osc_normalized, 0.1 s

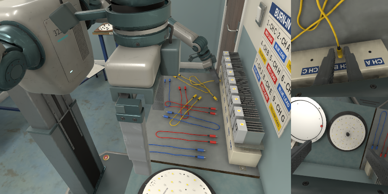R 463 -330 474, 0 0 -100, 0 100 0, 128. L 684 482 51, 48 0 -88, 1 100 1, 22. Base. Camera 521 -537 720, -22 75 -62, 97 21 -9

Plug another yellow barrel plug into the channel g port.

[0.000, 0.000, 0.000, 0.000, 0.000, 0.000, -1.00, -0.028, -0.001, 0.045, 0.000, 0.000, 0.000, 0.66, 0.000, 0.000, 0.000]
